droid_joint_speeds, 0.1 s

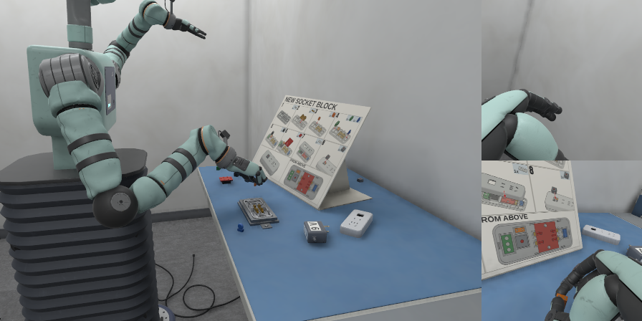R joints 16 29 -23 120 28 -95 122, 490 -193 42, 40 41 -82, 71 -70 0, 0, tips 15 31 90, 16 45 92, 6 38 52. L joints 4 104 49 130 -143 105 -73, 404 356 498, 84 -33 -42, -34 -94 7, 81, tips 13 10 103, 18 -89 104, 3 -89 105. Torso joints 286. Base. Camera 248 -1066 373, 21 94 -28, 98 -22 -1

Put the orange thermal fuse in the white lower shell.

[-0.06, 0.59, 0.08, -0.04, 0.50, 0.83, -0.72, 1.00, 0.000, 0.000, 0.000, 0.000, 0.000, 0.000, 0.000, 0.000, 0.000, 0.00, 0.00, 0.00, 0.00, 0.00, 0.00, 0.00, 0.00, 0.000, 0.000, 0.000, 0.000, 0.000, 0.000, 0.000, 0.000, 0.000, 0.000, 0.000, 0.000, 0.00]
